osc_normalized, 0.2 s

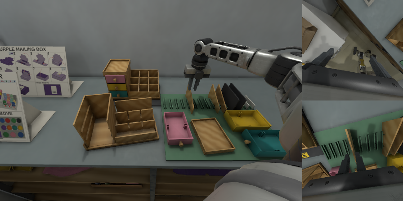R 471 -495 964, 0 0 -100, -50 -87 0, 19. L 401 340 1158, 0 0 -100, 0 -100 0, 110. Base. Head -30 41. Camera 113 -42 1342, 65 -37 -66, -49 -87 0

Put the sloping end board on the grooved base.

[0.003, -0.004, 0.001, 0.000, 0.000, 0.000, 0.66, 0.000, 0.000, 0.000, 0.000, 0.000, 0.000, -1.00, 0.000, 0.000, 0.000, 0.000, 0.000]
